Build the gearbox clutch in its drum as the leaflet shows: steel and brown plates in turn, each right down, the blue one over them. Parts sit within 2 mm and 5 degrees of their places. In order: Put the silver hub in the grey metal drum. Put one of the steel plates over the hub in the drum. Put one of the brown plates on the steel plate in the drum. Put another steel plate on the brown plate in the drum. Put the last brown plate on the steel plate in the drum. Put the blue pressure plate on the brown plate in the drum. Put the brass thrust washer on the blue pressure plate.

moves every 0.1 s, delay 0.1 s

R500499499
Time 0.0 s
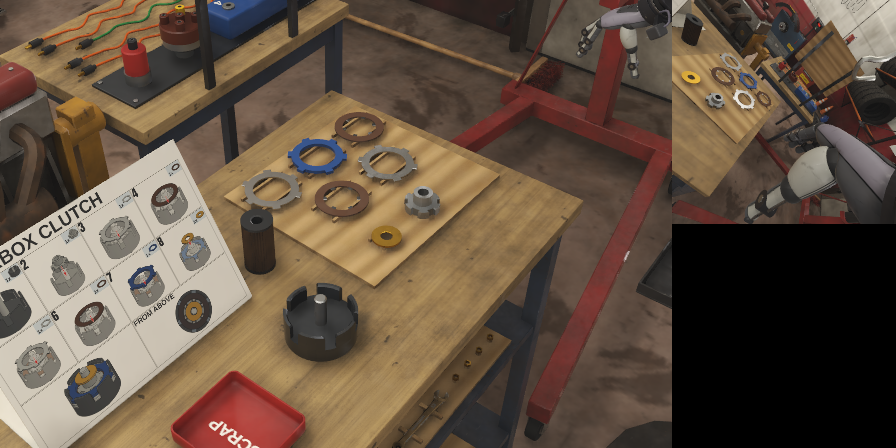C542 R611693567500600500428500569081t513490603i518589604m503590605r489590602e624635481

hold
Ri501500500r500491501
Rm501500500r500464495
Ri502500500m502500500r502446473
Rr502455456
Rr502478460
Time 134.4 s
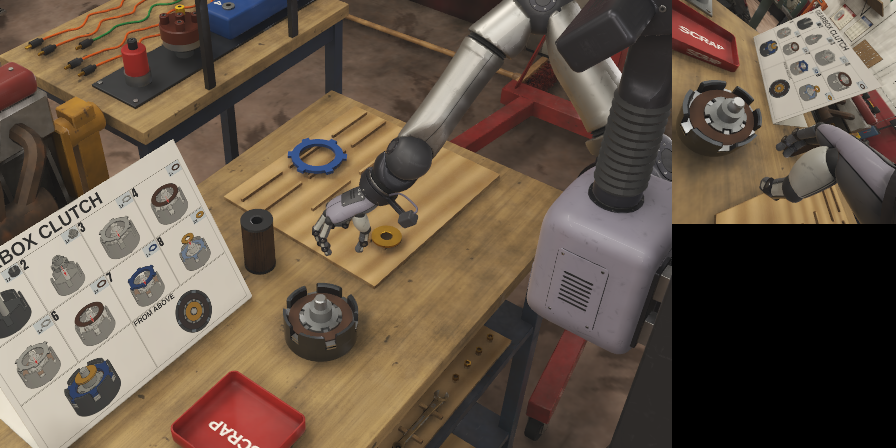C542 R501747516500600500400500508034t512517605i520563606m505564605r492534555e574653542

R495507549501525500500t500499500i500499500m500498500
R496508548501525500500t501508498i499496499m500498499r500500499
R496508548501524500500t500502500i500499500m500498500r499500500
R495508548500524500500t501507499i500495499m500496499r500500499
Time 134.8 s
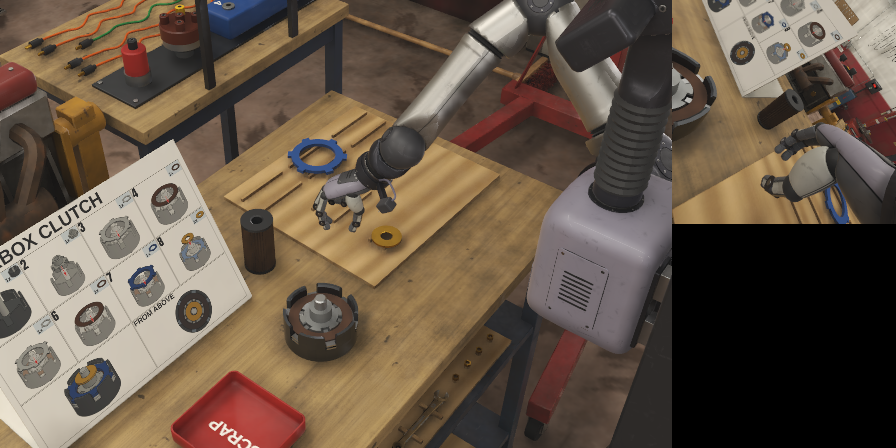C542 R500749530500600500405500532028t513520604i520560605m505561605r492534555e574655545

R495508548500524500500t500498500i501500500m500499500r500500501e498512508
R495508548500525500500t500498500i500501500
R496509548500525500500
R496510550501525500500
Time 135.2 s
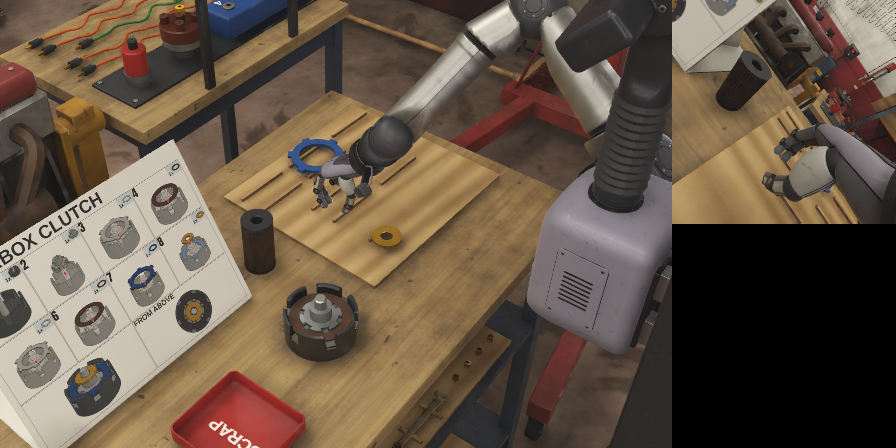C542 R498752546500600499418501557027t513520604i520559605m505559605r492534556e574659547

R495510551501524500500
R495510553501524500500
R495511556500524500500
R495512557500523500500
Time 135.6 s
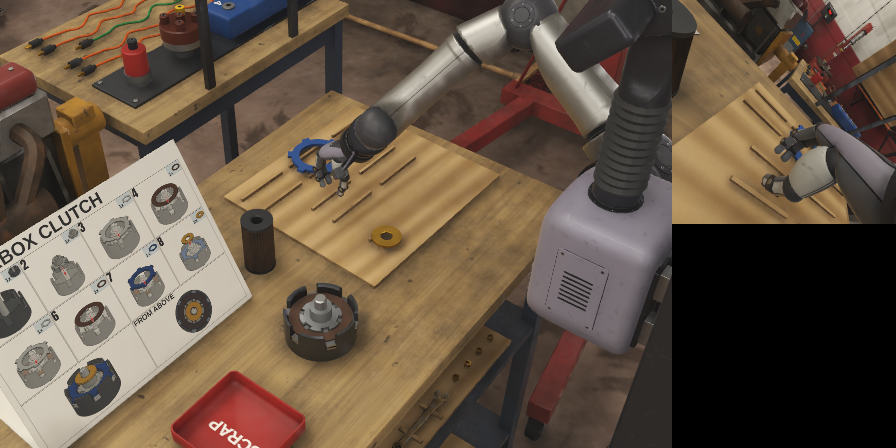C542 R496756566500600499439501579028t513519604i520560605m505559605r492534556e570665549

R495512558501520500500
R495511551501514500500
R496508543501508500500
R498506530
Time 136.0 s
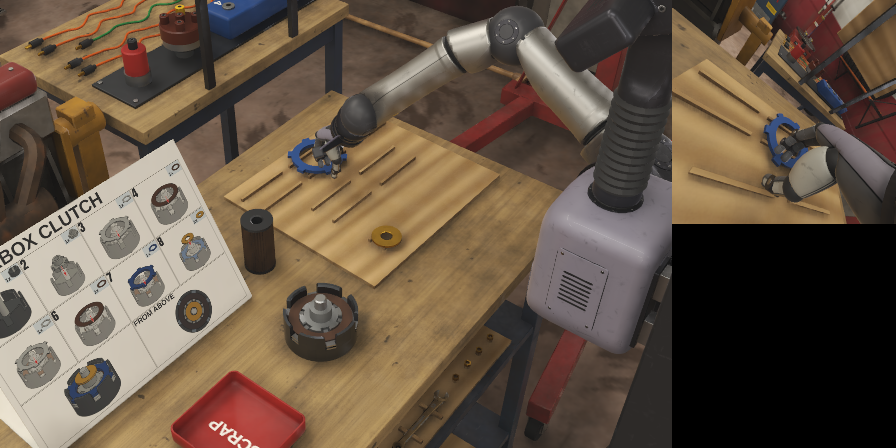C542 R495760584501600499455501589028t513519604i520560605m505559605r492534556e567674552

R499503520
R499501510
hold
hold
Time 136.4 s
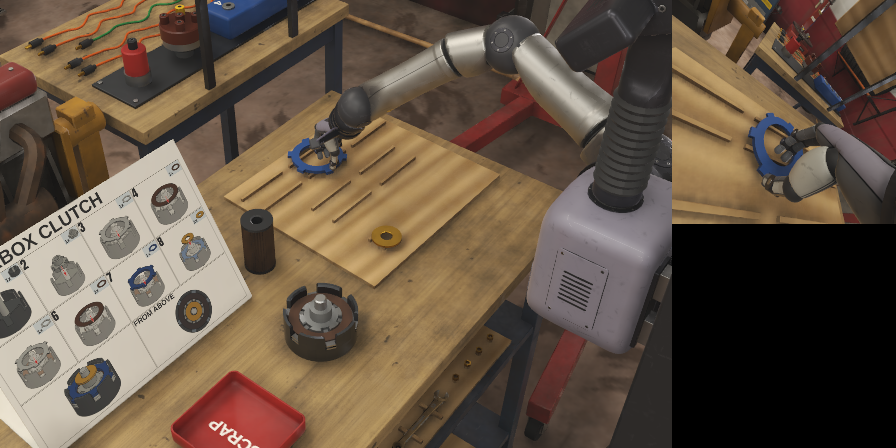C542 R494761589500600499456501590028t513519604i520560605m505559605r492534556e567677553

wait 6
R500498498
hold
hold
R500503498500501501500
R500506498
R500510499
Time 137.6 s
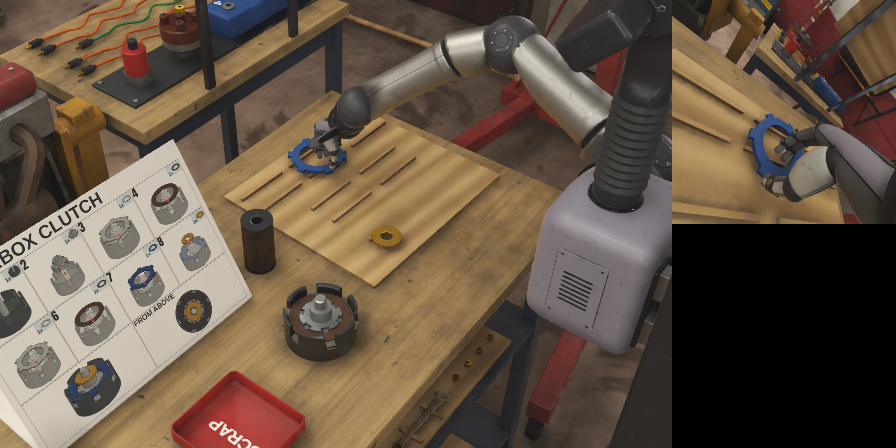C542 R494761589500600500456500590028t513519604i520560605m505559605r492534556e567677553

R500510499
R500508499
R501505498
R503502495
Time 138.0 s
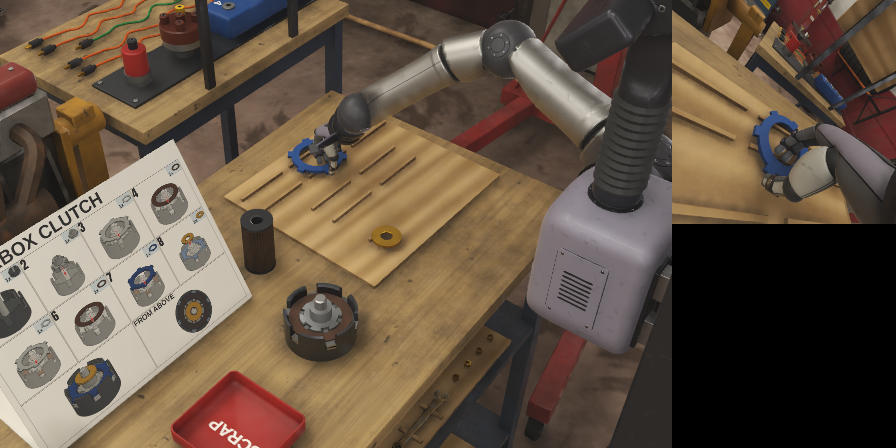C542 R494765589500600500457500590028t513519604i520560605m505559605r492534556e566679553

R505501491
R506499487
R506499486i500499500
R504501489
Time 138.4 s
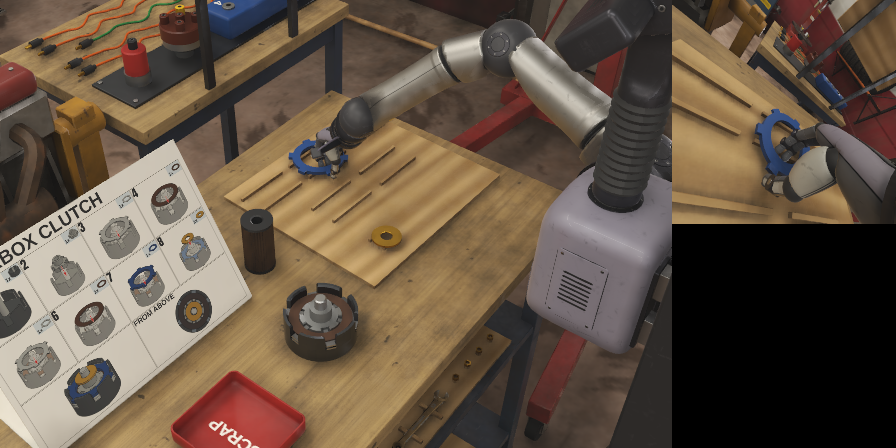C542 R495766586499600500457500590029t513519604i520560605m505560605r492534556e567677552

R502503494
R501504498i500499500
R500502500
Rm501499500
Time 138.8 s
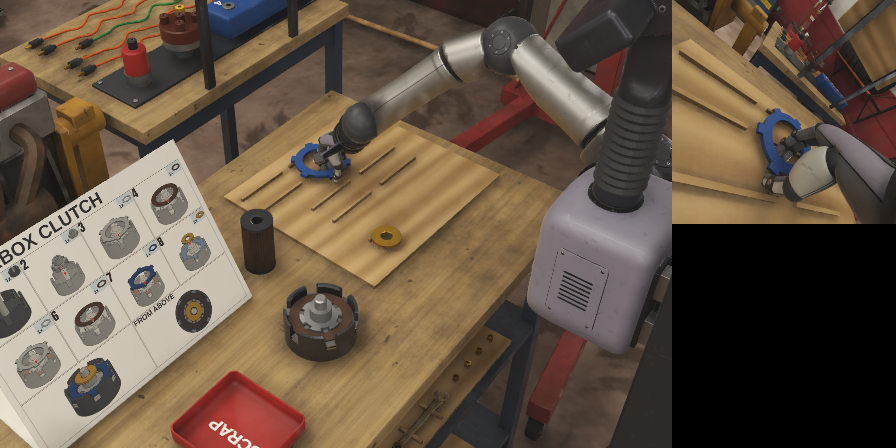C542 R496767585499600500457500590028t513519604i520560605m505560605r492534556e566677552

Ri500499500m500499500
R500499499
Rt500503500i500496500m500496500
Rt500504500i500495500
Ri500497500m500495500
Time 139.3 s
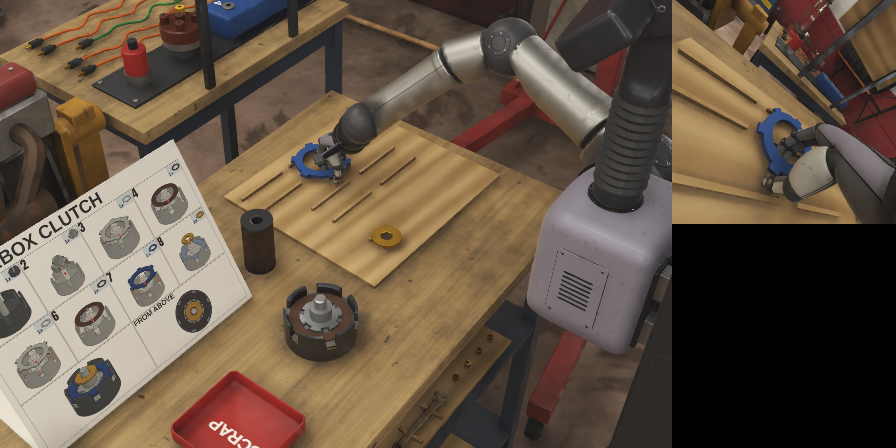C542 R496767585499600500457500590027t513520604i520559605m505559605r492534556e566677552

Rt500503500i500501500m500502500
Rt500499500i500498500m500499500
Rt501510497i499493498m500495498r500500498
Rt502521493i498487496m499488496
Rt503528489i498484495m499486494r500500497
Ri498486495
R500497499i498485495r500500498
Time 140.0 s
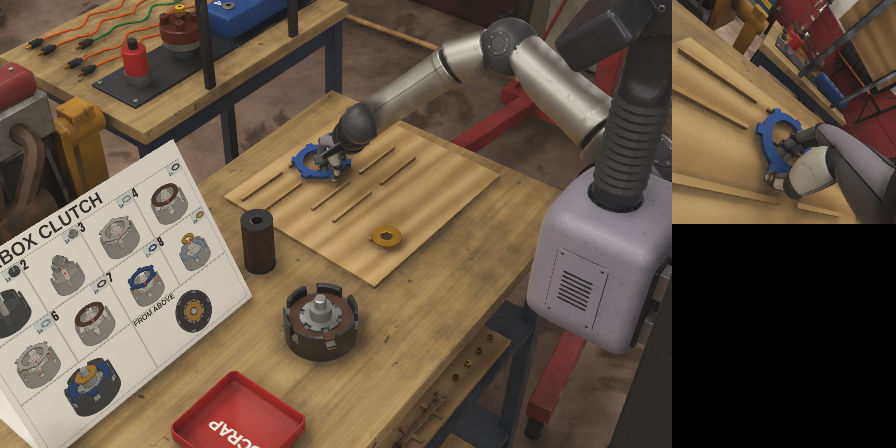C542 R496767585499600500457500590018t513524604i520555605m505555605r492534553e566678552

R500495499r500500498
R500491499r500500498
R501489499r500500498
R501488498
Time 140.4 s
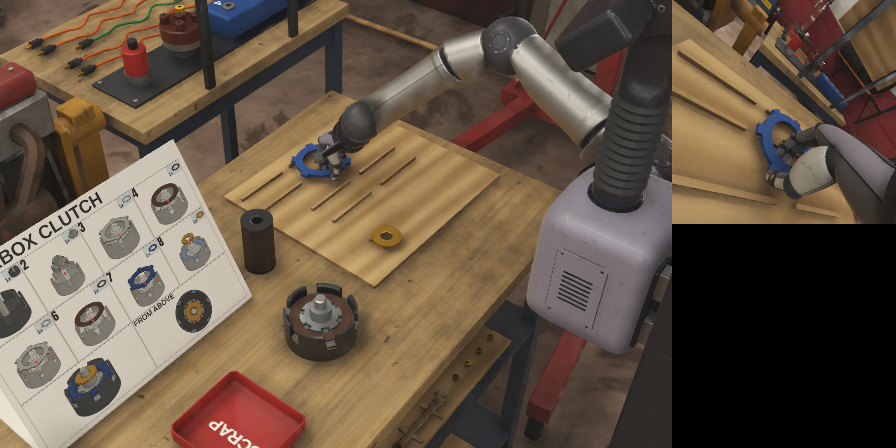C542 R496765585500600499457500590018t513525604i519555605m505555605r492534551e567677552

R501489498r500500498
R500492498501500500500
R500494499
Rt502526489m500486494r500501498
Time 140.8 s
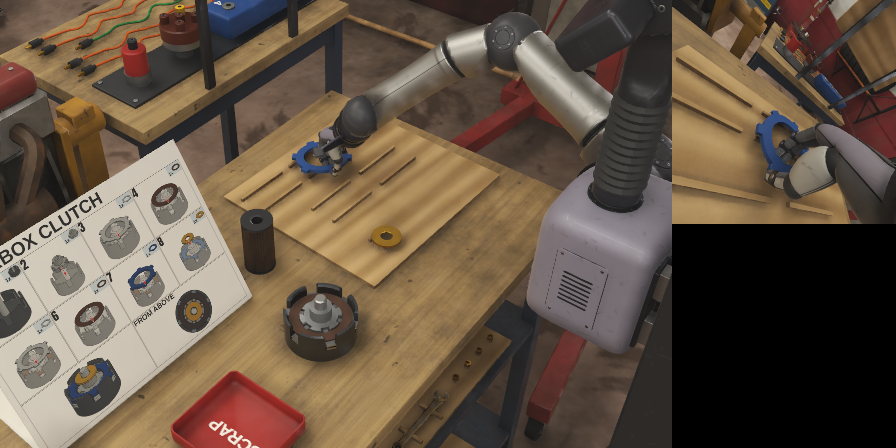C542 R496763585500600499457500590018t513525604i519555605m505555605r492534549e567675552

hold
hold
R501495492
R503492485t504525490r500501499
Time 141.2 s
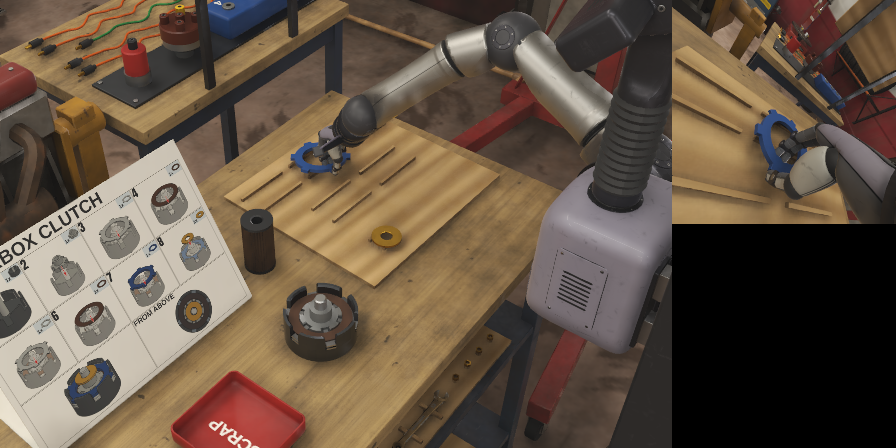C542 R496763585500600500457500590018t511525604i519555605m506556605r492535547e568675552

R505487472501497501500
R507484461501494501500
R508481448501490501500
R509479438501486500500
